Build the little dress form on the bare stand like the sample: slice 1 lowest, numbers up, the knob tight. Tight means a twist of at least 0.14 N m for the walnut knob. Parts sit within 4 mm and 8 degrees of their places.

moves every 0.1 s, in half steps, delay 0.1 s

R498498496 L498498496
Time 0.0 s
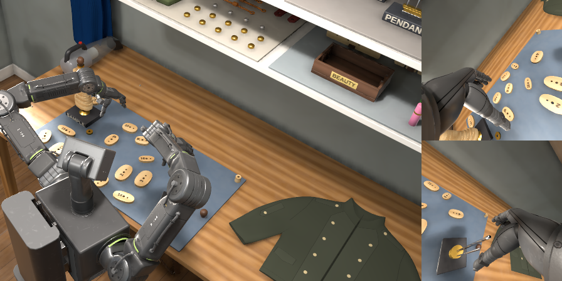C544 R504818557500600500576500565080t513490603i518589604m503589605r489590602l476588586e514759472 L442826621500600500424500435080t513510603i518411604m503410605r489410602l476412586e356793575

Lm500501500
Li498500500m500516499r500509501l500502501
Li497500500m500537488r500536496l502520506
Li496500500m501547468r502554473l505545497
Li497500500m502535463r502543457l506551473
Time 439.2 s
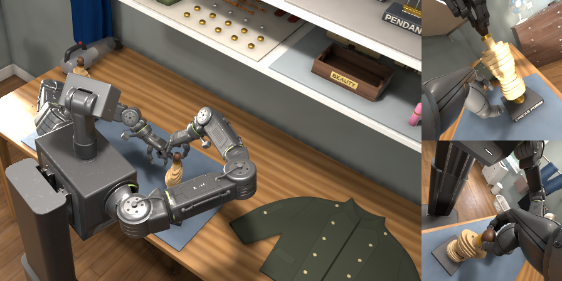C544 R506816557501600500400501507024t512523604i520559605m505559605r492534553l482533548e550764489 L490848577516593468408526530022t512485604i513436605m505463562r491466555l482466549e389801606

R500498496500632500500t502513497i499494499m500494498r500500498l501500498e506418424
R498498496501636502500t502514496i499493498m500493498r500500498
R498498496504628503500t502516495i499492498m500492498r500500498l500500498
R498498496504604503500r500500498l500500498
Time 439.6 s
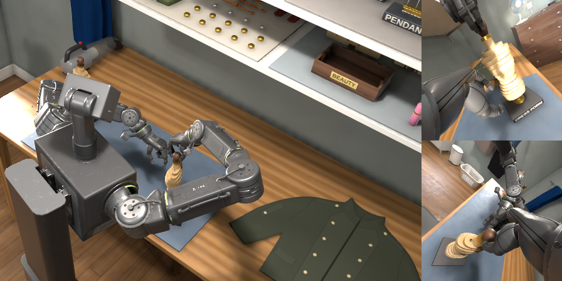C544 R506816557502600499427502568023t513523604i520559605m505559605r492534551l483533546e551753478 L489848577516593468408526530022t512485604i513436605m505463562r491466555l482466549e389801606

R500496496504574503500t501512497i499494499m500494499e448396501
R500498496502532504500t500504499i499498500m500498500r500500501l500500501
R501498497501492502500t500499500i500501500m500501500
R501498497500450500500t500499500i500502500
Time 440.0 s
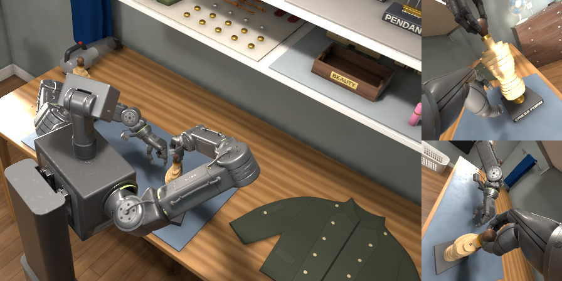C544 R506816557501600500457500590025t513522604i520559605m506559605r492534550l482533545e544737477 L489848577516593468408526530022t512485604i513436605m505463562r491466555l482466549e389801606

R501498497500414500500t500499500i500502500m500502500
R501500497500384500500t500499500i500503500m500503500e541632525
R501500497499366503500i500502500
R498498496499362503500t500499500
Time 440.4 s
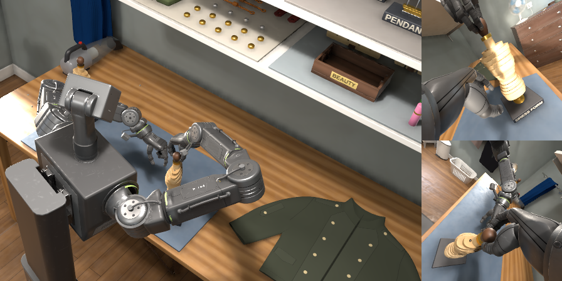C544 R507816557502600499423502564029t513520604i520563605m506562605r492534551l482533546e551752477 L490848577516593468408526530022t512485604i513436605m505463562r491466555l482466549e389801606

R495496498500370504500t499502500i499497500m500497500r500500505l500500504e483566582
R495496498500394504500i499495500m500495500
R496498497501420502500e476516561
R498498496500452500500t500499500i500495500m499500500
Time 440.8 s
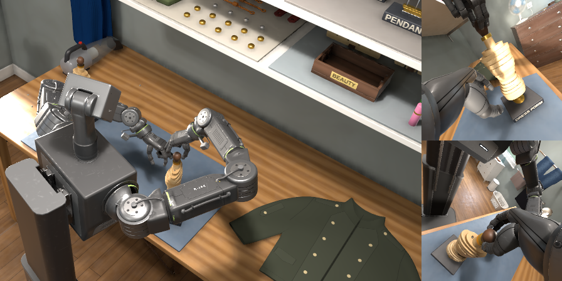C544 R506816557501600500400501503027t513521604i520560605m506560605r492534555l482533550e551764488 L490848577516593468408526530022t512485604i513436605m505463562r491466555l482466549e389801606

Rt500504499i500499500m500498499
Rt501512497i500497499m500495498r500500498l500500498
Rt501514497i500496499m500494498
Rt501512497r500500497l501500498
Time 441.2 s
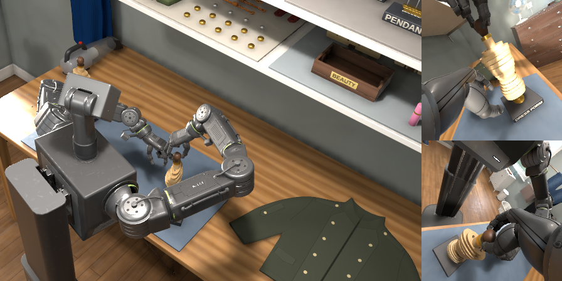C544 R506816557501600500401501488024t513522604i520559605m505559605r492534555l482533549e549764492 L490848577516593468408526530022t512485604i513436605m505463562r491466555l482466549e389801606

Rt501512497i499495499m500494499l501501498
R498498496500502500500i499494499r500500498
R498498496500514500500m500494498r500500498l500500498
R500500496500530500500r500500498l500500498e507488480
R500500496500554500500
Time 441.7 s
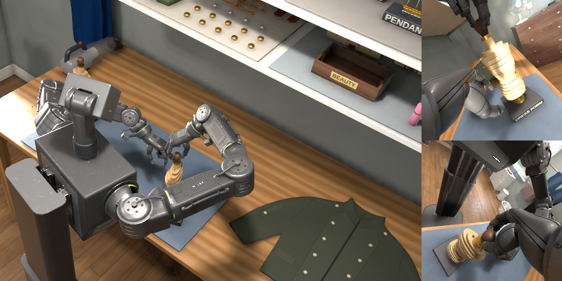C544 R506816557501600500401501489024t513522604i520559605m505559605r492534552l483534547e549764492 L490848577516593468408526530022t512485604i513436605m505463562r491466555l482466549e389801606

R500498496502574499500i499495499r500500498l500500498
R500498496503588501500
R500498496503596501500t502514496m499493498r500500498l500501498e514458438
R500498496501598502500t502515496i499494498r500501498
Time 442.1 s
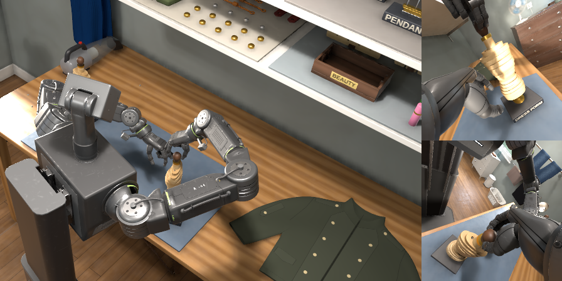C544 R506816557502600500403502523024t512522604i520559605m506559605r492534550l482534544e551761485 L490848577516593468408526530022t512485604i513436605m505463562r491466555l482466549e389801606

R501498497501598502500t502517495i499493498m500492498e491422455
R499498498503598501500i499492498
R499498498503596501500m500491497r499501499
R499498498503582501500t503516495
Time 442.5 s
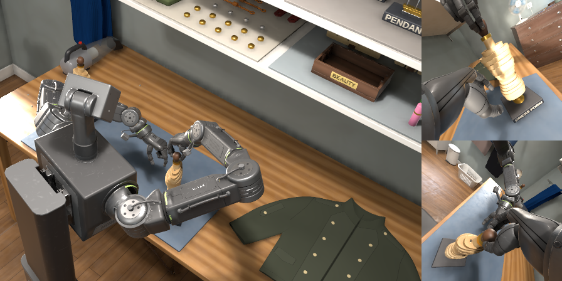C544 R506816557501600499427501569023t512523604i520559605m506560605r492534548l482535543e551750477 L490848577516593468408526530022t512485604i513436605m505463562r491466555l482466549e389801606

R501498497501566502500e440396512
R501498497501542502500t506516495r500501500
hold
Rt508516495i498492498
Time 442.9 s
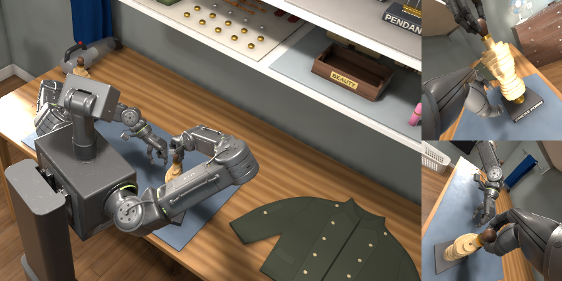C544 R506816557501600500458501591022t509523604i520559605m505558605r491535547l482535543e542734478 L490848577516593468408526530022t512485604i513436605m505463562r491466555l482466549e389801606

R500500496500500500500
hold
Rt509516495i498491498
hold
